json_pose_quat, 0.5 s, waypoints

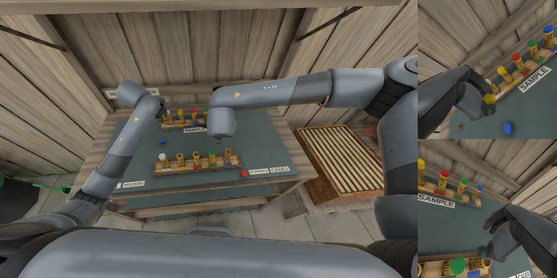R 487 -33 153, 0 1 -100, 93 -36 -1, 38, tips 17 20 124, 26 74 125, 6 74 124, -13 40 67. L 576 241 172, 1 0 -100, -100 -6 -1, 19, tips 17 -28 123, 25 -63 125, 6 -64 125, -13 -42 56. Base. Head 3 53. Camera 124 5 621, 60 3 -80, 5 -100 0
{"right": {"position": [0.487, -0.033, 0.153], "rotation": [0.005, -0.824, -0.567, -0.003], "gripper": 0.038, "thumb": [0.017, 0.020, 0.124], "index": [0.026, 0.074, 0.125], "middle": [0.006, 0.074, 0.124], "ring": [-0.013, 0.040, 0.067]}, "left": {"position": [0.576, 0.241, 0.172], "rotation": [0.004, -0.729, 0.684, -0.003], "gripper": 0.019, "thumb": [0.017, -0.028, 0.123], "index": [0.025, -0.063, 0.125], "middle": [0.006, -0.064, 0.125], "ring": [-0.013, -0.042, 0.056]}, "base": [0.000, 0.000, 0.000], "head": [0.054, 0.924]}

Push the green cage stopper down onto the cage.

{"right": {"position": [0.413, -0.111, 0.109], "rotation": [0.000, -0.876, -0.482, -0.002], "middle": [0.006, 0.075, 0.125]}, "left": {"position": [0.452, 0.162, 0.167], "rotation": [0.002, -0.772, 0.636, 0.000], "gripper": 0.005, "thumb": [0.018, -0.037, 0.121], "index": [0.025, -0.057, 0.123], "middle": [0.006, -0.059, 0.123]}, "head": [0.057, 0.924]}
